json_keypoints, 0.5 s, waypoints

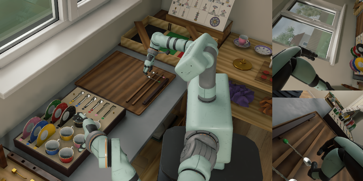R 324 -597 46, 1 0 -100, 41 91 0, 11, tips 14 23 91, 15 56 92, 5 36 63. L 470 309 452, 59 -26 -77, -30 81 -50, 81, tips 13 10 103, 18 -89 104, 3 -90 105. Camera 241 1026 1259, 7 -77 -64, -99 -15 7
{"right": {"points": [323.5, -596.9, 166.0, 317.8, -611.0, 45.9, 330.5, -582.7, 46.0], "thumb": [14.1, 22.8, 90.8], "index": [14.5, 56.4, 91.9], "middle": [5.4, 36.5, 62.5]}, "left": {"points": [400.2, 340.4, 543.9, 455.3, 349.8, 426.4, 485.5, 268.3, 477.2], "thumb": [12.7, 10.4, 103.3], "index": [17.8, -89.1, 104.2], "middle": [3.4, -89.6, 105.2]}}

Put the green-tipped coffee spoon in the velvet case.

{"right": {"points": [321.9, -597.4, 136.3, 315.7, -611.5, 16.2, 328.1, -582.9, 16.3], "thumb": [14.1, 22.6, 90.9], "index": [14.5, 56.5, 91.9], "middle": [5.6, 36.4, 62.7]}, "left": {"points": [400.2, 340.3, 543.6, 455.3, 349.6, 426.1, 485.6, 268.2, 477.0], "thumb": [12.7, 10.3, 103.3], "index": [17.8, -89.0, 104.3], "middle": [3.4, -89.5, 105.3]}}
